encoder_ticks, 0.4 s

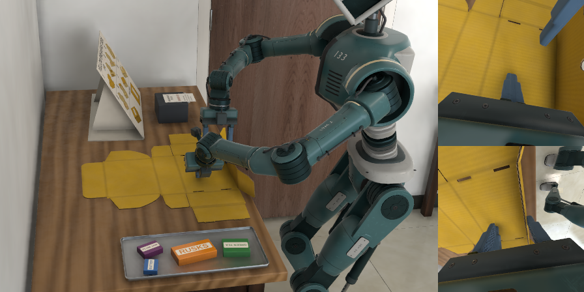R joints 73 30 -85 99 78 -76 -32, 445 -49 79, 2 22 -97, -99 -16 -6, 65. L joints 62 32 -85 84 -90 45 -39, 502 23 18, 11 -61 -79, -99 -16 -1, 0. Torso joints 401. Base. Camera 577 1699 976, -7 -89 -46, -100 6 4
2873,2393,1078,3178,2939,1185,1688,65,2757,2407,1080,3001,1029,2563,1607,0,401,0,0,2048

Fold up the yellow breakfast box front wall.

2889,2579,1088,3384,2981,1165,1709,65,2749,2395,1070,2980,1025,2566,1600,0,401,0,0,2048
